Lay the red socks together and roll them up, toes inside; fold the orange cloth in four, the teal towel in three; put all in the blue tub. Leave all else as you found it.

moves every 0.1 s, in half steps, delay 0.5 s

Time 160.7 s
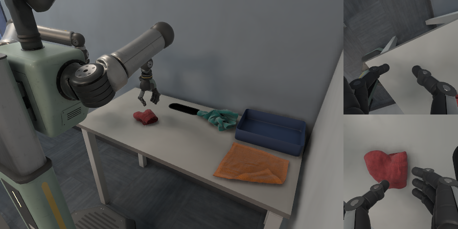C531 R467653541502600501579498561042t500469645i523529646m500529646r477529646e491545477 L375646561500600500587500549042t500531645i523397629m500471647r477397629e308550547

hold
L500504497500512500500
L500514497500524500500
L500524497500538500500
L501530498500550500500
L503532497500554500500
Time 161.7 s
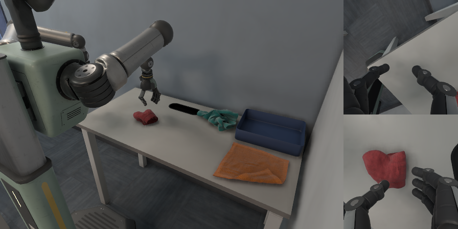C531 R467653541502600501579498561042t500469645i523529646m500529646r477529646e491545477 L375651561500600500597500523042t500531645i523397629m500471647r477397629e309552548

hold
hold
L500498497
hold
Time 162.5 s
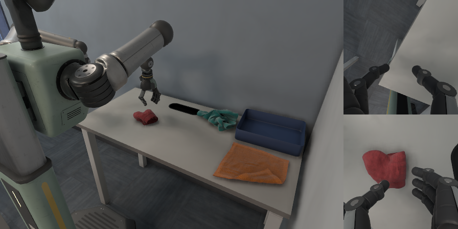C531 R467653541502600501579498561042t500469645i523529646m500529646r477529646e491545477 L375657561500600500599500490042t500531645i523397629m500471647r477397629e310554549

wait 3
B500497500
B499489500
B498478500
L505496494 B498466499
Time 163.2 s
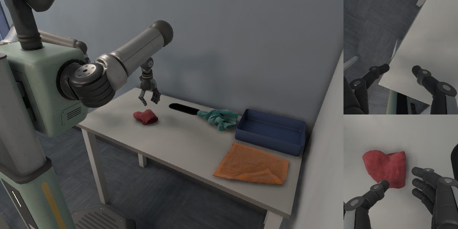C531 R467653541502600501579498561042t500469645i523529646m500529646r477529646e491545477 L375657561500600500599500490042t500531645i523397629m500471647r477397629e310554549

Le507494501 B497455499
B497447499
B496440499
B496436498
B496434498
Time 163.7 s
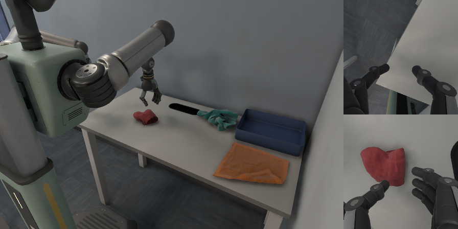C531 R472653538502600501579498561042t500469645i523529646m500529646r477529646e498545472 L380657557500600499599500490042t500531645i523397629m500471647r477397629e318554544

B496436498
B496439499
B496442499
B497449499
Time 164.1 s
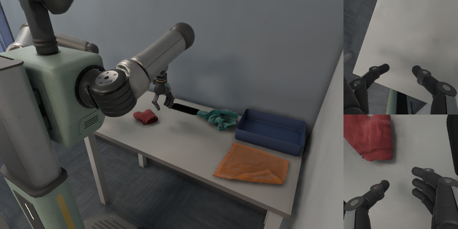C531 R496653521502600501579498561042t500469645i523529646m500529646r477529646e519545457 L404657541500600500599500489042t500531645i523397629m500471647r477397629e339553530

B497458499
B498469499
R496498502500500500500 B498480499
B499491500
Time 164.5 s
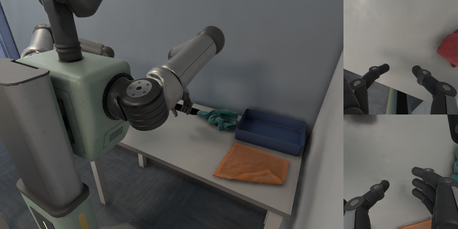C531 R516653507502600501579498561042t500469645i523529646m500529646r477529646e541545442 L425657528500600500599500489042t500531645i523397629m500471647r477397629e362553515

hold
hold
hold
hold
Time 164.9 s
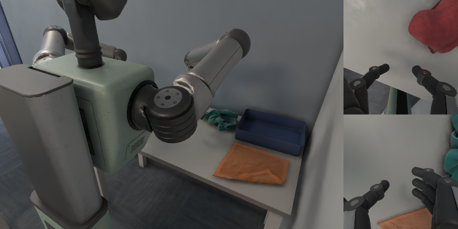C531 R531653497501600502580498560042t500469645i523529646m500529646r477529646e554545433 L440657518499600500599501489042t500531645i523397629m500471647r477397629e374553507

hold
Rt500498501i500503501m500502501r500503501
Rt500488504i500515502m500511503r500515502
Rt500472504i500542500m500527503r500542500
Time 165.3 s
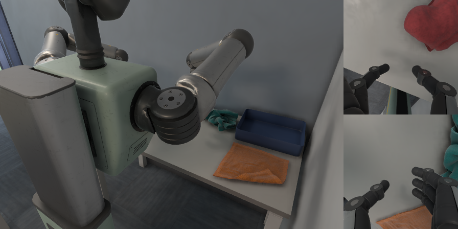C531 R531653497502600501580498560042t500469645i523529646m500529646r477529646e554545433 L439657518500600500599500489042t500531645i523397629m500471647r477397629e374553506

Rt500462500i500557491m500538500r500557491
Rt500465497i500552485m500534497r500552485
Rt500476496i500530487r500530487
Rt500488497i500516489r500515491
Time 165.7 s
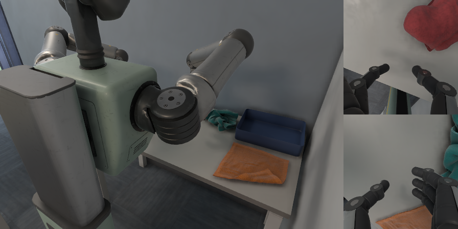C531 R532653497501600502580498560044t500468645i523530647m500530647r477530647e554545433 L440657517500600500599500489042t500531645i523397629m500471647r477397629e374553506

Ri500509493r500510492
Ri500507494
R504500493500506500500t500502499m500497500 L505498497500494500500t500501500m500499500
R510502485500520500500t500506499m500493500r500503497 L518494497500482500500
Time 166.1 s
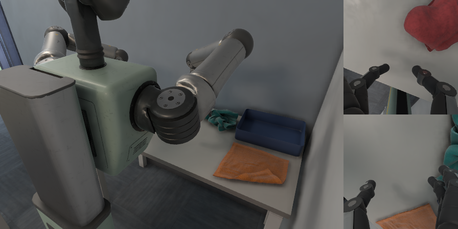C531 R531653497502600501580498560119t500432647i523589639m500569648r477589639e554545433 L440657518500600500599500489042t500531645i523397629m500471647r477397629e374553506

R519506474502538501500t500509499m500490500 L531492497500468500500
R526508465502556501500t500510500m500490500 L547488497502452501500
R531510459502564501500m500497500 L555486496502442501500
R534510455500568503500t500503502i500502498m500493502r500502498 L561486495500438500500
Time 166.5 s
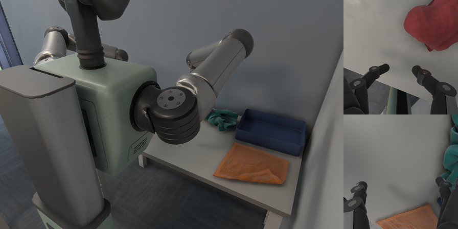C531 R531653497502600502580498560126t500425645i523602630m500574647r477600632e554545433 L440657517500600500599500489042t500531645i523397629m500471647r477397629e375553506

R532512454499570502500t500496500i500503497m500499500r500503497 L561488495500436500500
R531512456500572500500t500499499m500497499 L559486497500436500500e561494508
R533510457500572500500t500503499r500504496 L558486496500438500500
R534510455502570501500t500505499i500503497m500499499 L557486497500438500500
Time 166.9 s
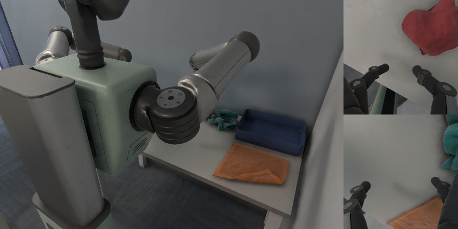C531 R536655492502600502595498531109t500435645i523600632m500562647r477599632e562548427 L447656518500600500598500517043t500531645i523397629m500470647r477397629e383553509

R533510457502568501500t500503500m500498500 L549490497500446500500
R531512456499570502500t500509501i500501499m500485501r500502498 L539490496501458498500e545486498
R531512456499570502500t500499500i500504497m500500501r500504496 L523494498500474500500e531480497
R531510456500570500500t500500499m500501500 L508496499
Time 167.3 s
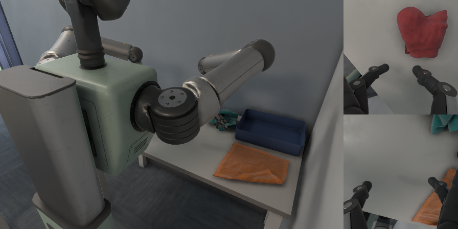C531 R544658481501600501596499472105t500436645i523599632m500559647r477598633e571552419 L462653517500600500576501565043t500531645i523397629m500470647r477397629e395552511

R531510456500572500500t500499499m500507499 L501498498
R531510456500572500500
R530510457499570502500e521510458
R531512459499568502500
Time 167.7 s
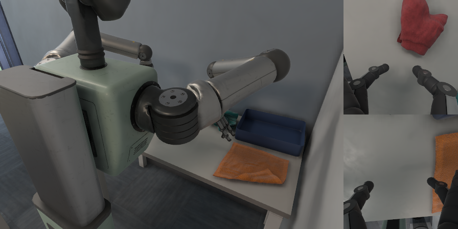C531 R550660473501600501574500433093t500441646i523598633m500552647r477597634e578557410 L470651517500600500553500585043t500531645i523397629m500470647r477397629e403550511

R533512457500570500500
R531512456500570500500
R529512459500566500500
R526516462500558500500
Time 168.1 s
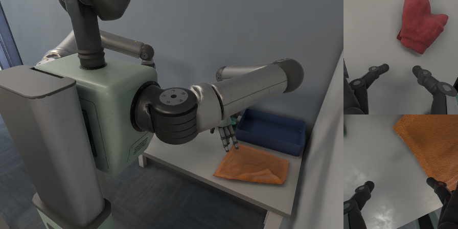C531 R557663464501600501529500404100t500440645i523603629m500557647r477597634e584560401 L471651517499600500551501586043t500531645i523397629m500470647r477397629e404551511

R521522471500546500500
R513528485500528500500
R505534491500516500500
R501534496
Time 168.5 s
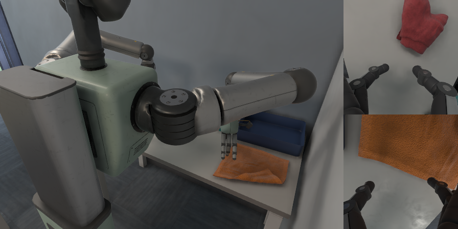C531 R565665455500600500478500402100t500441645i523603629m500558646r477597634e588564391 L471651517499600500551501586043t500531645i523397629m500470647r477397629e404551511

R498524499
R498510499
hold
hold
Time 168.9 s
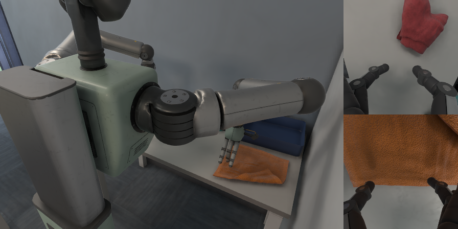C531 R569672450500600500449500414100t500441645i523603629m500558646r477597634e589568387 L471651517499600500551501586043t500531645i523397629m500470647r477397629e404551511

hold
hold
R497500500
L497500500
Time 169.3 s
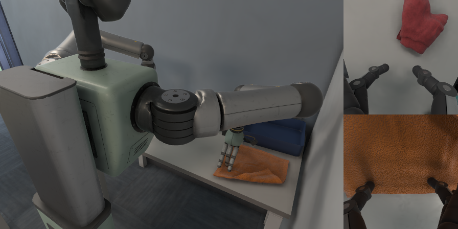C531 R569675450500600500449500414100t500440645i523603629m500558646r477597634e589570387 L471651517499600500551501586043t500531645i523397629m500470647r477397629e404551511

R494500501
Rm500500501
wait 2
R478500511e494494526
R457500524500500500500e488498547
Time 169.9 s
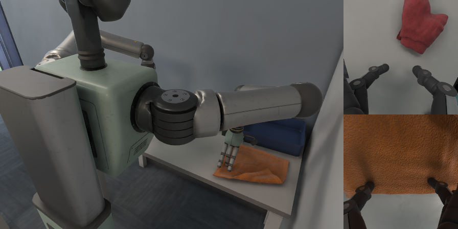C531 R569676450500600500449500414100t500440645i523603629m500558646r477597634e589570387 L471651518499600500551501586043t500531645i523397629m500470647r477397629e404551511

R436500538
R421500546m500499500
R414498551
R413500553
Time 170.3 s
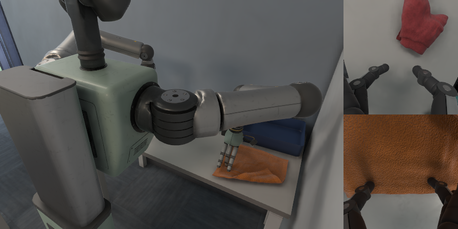C531 R567676451500600500449500414100t500440645i523603629m500559647r477597634e589569389 L471651517499600500551501586043t500531645i523397629m500470647r477397629e404551511

R415500550t500499501
R417498548500500500500
R414500551e447504578
R415500550 L498498499
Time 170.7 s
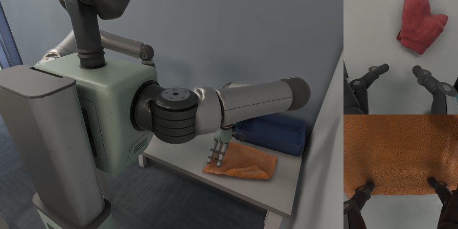C531 R554676459500600500449500414100t500441645i523603629m500558647r477597634e583571403 L471651518499600500551501586043t500531645i523397629m500470647r477397629e404550511

R415498550
R421500546t500501500
R433500538
R449500528t500501499m500500499
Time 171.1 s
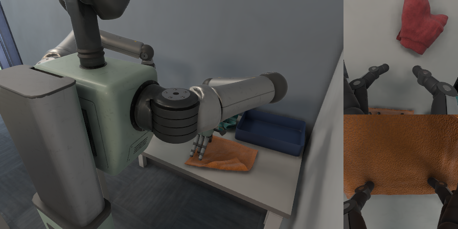C531 R533676471500600500449500414101t500439645i523603629m500558647r477597634e574573418 L471651518499600500551501586043t500531645i523397629m500470647r477397629e404550511

R473500514 L500498497
hold
hold
hold
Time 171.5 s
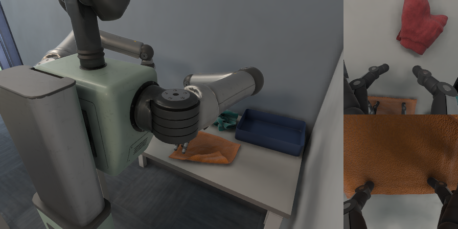C531 R516675481500600500449500414100t500440645i523603629m500558647r477597634e561574431 L471651518500600500551501586043t500531645i523397629m500470647r477397629e404551511

hold
hold
Rm500500501
R504500498
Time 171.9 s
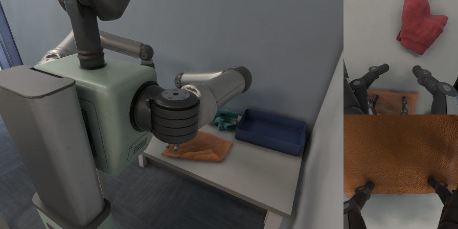C531 R512676483500600500449500414100t500440645i523603629m500558646r477597634e558575434 L471651518500600499551501586043t500531645i523397629m500470647r477397629e404551511

hold
Rt500500501
hold
hold
R500482497t500504500m500496500e497476503 L515502494
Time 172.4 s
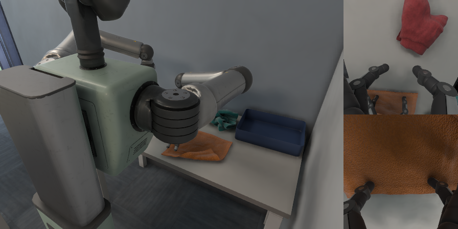C531 R513676483500600500449500414100t500441645i523603629m500559646r477597634e559575433 L471651518500600499551501586043t500531645i523397629m500470647r477397629e403551511

R504464498t500507500m500493500e499456504 L532508490
R523452498t500510500m500490500e511446493 L554512485
R546456491t500509500m500489500e521446481 L568516480
R570468490499500502500t500507500m500489500e527458473 L579516477
R581490489t500506500m500489500 L577518478500500500500
R587500491t500506500m500488500 L579520479499498502500
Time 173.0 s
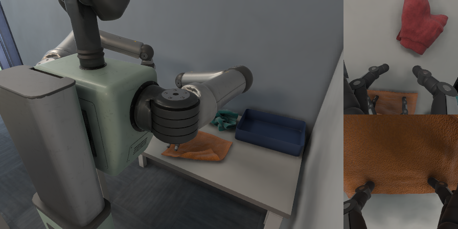C531 R513673483500600500449500414097t500442645i523603629m500557647r477597634e559570434 L473652517500600499551501586043t500531645i523397629m500470647r477397629e407551511

R587500491t500507500m500488500 L578520481
R586500490499498502500t500508500m500495500 L576518480
R586500490t500508500m500495500 L576518480
R586500490t500509500 L575518478498500499500
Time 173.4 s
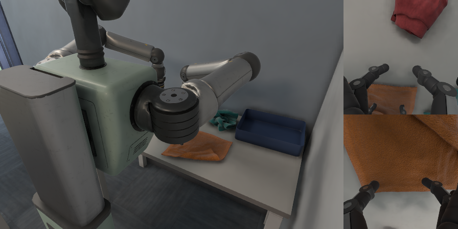C531 R527666482500600499449499414073t500452645i523603629m500543647r477597634e565561428 L490656513499600499551501586043t500531645i523397629m500470647r477397629e423554510

R586500490t500500499m500498500 L576520480
R583500490t500508498i500497502m500486497r500504497 L572520481500500500500
R579502489498500499500t500502500i500499500m500499500r500505495 L562520484
R562508494t500505500i500501499 L544522487500500500500
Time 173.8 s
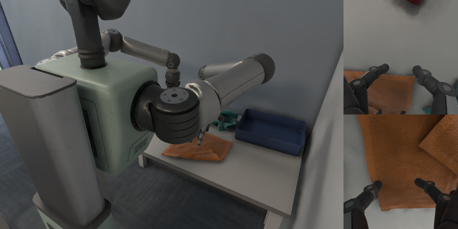C531 R544666481499600498450498413058t500458645i523603629m500533647r477597634e572561420 L505660510498600499551502586043t500531645i523397629m500470647r477397629e441559504

R539514496r500503497 L526522493
R518522497500500500500 L510526498
R507528498 L501528498
R500528500t500501500 L500528497
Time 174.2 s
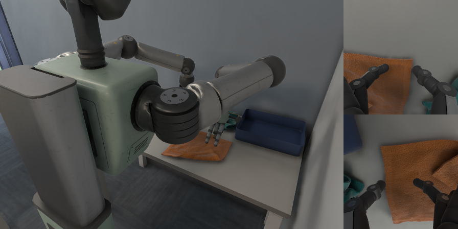C531 R563667479499600498450498413044t500464644i523601630m500526646r477599633e576561415 L521665507498600498551503586043t500531645i523397629m500470647r477397629e457565495

R497524500 L497522497
R498514499 L496512499
R498504499 L496504499
hold
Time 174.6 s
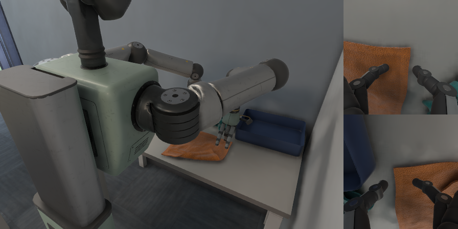C531 R571671478499600497450497413045t500467645i523603629m500530647r477603629e577564414 L527670506498600497550503586043t500531645i523397629m500470647r477397629e462569491

hold
hold
hold
R496498499
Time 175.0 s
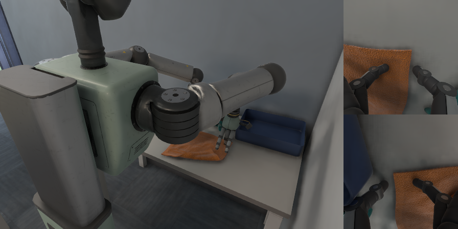C531 R571676479499600497450497413045t500468645i523603629m500530647r477603629e576566415 L527675505498600498551503586043t500531645i523397629m500470646r477397629e462572490

R494498501 L496498499
hold
L496500499
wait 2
R494492498 L493492499m500499501
R491488495 L493488499
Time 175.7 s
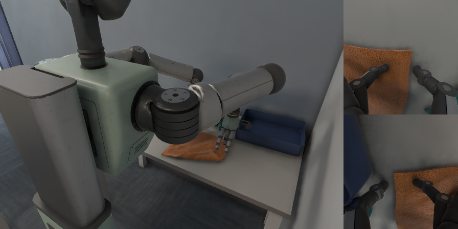C531 R571676479499600497450497413045t500468645i523603629m500530647r477603629e576566415 L527675505498600498551503586043t500531645i523397629m500470646r477397629e462572491

R489496494 L491496498
R488506495500498500500t500501500m500498500 L490506497500498500500t500498500m500502500
R491506495t500505500m500495500 L493506496t500495500m500506500
Rm500495500
R495500496t500505500m500495500 L495500496t500495500m500506500
